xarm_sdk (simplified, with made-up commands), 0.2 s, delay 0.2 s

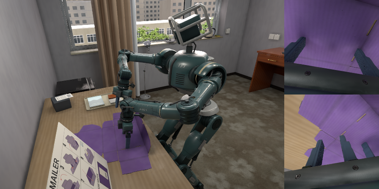R 476 -64 901, 26 3 -96, -62 78 -14, 36. L 515 137 815, 12 -2 -99, 19 98 0, 110. Base. Camera 719 863 1437, -35 -83 -43, -91 41 -4
right.set_servo_cartesian([475.8, -64.5, 900.7, -171.7, 12.8, -139.7])
right.set_gripper_position(278)
left.set_servo_cartesian([515.5, 136.6, 814.7, 179.9, 6.8, 169.0])
left.set_gripper_position(850)
base.move(0.0, 0.0, 0.0)

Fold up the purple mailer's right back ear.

right.set_servo_cartesian([528.0, -121.6, 872.3, -176.6, 5.1, -173.6])
left.set_servo_cartesian([515.1, 136.9, 799.7, 180.1, 6.5, 168.8])
base.move(-0.2, 0.0, 0.0)
